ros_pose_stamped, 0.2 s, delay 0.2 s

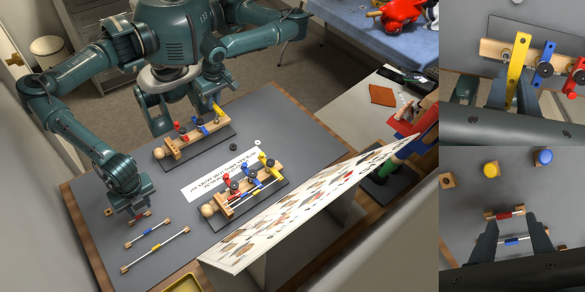R 495 -410 935, 0 1 -100, -1 100 1, 39. L 336 -45 1016, 1 0 -100, -1 -100 0, 15. Base. Camera 895 -432 1699, -48 36 -80, 58 82 2
right_pose: {position: {x: 0.4953, y: -0.4103, z: 0.9350}, orientation: {x: -0.004, y: 1.000, z: 0.004, w: 0.002}}
right_gripper: {position: 0.0391}
left_pose: {position: {x: 0.3361, y: -0.0447, z: 1.0158}, orientation: {x: -1.000, y: 0.007, z: -0.003, w: 0.002}}
left_gripper: {position: 0.0149}
base: {forward: 0.0000, left: 0.0000, turn_left: 0.000}

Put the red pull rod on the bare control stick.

right_pose: {position: {x: 0.5018, y: -0.4219, z: 0.9220}, orientation: {x: -0.004, y: 1.000, z: 0.003, w: 0.004}}
left_pose: {position: {x: 0.3362, y: -0.0441, z: 1.0155}, orientation: {x: -1.000, y: 0.008, z: -0.003, w: 0.002}}
left_gripper: {position: 0.0000}
base: {forward: 0.0001, left: 0.0000, turn_left: 0.000}
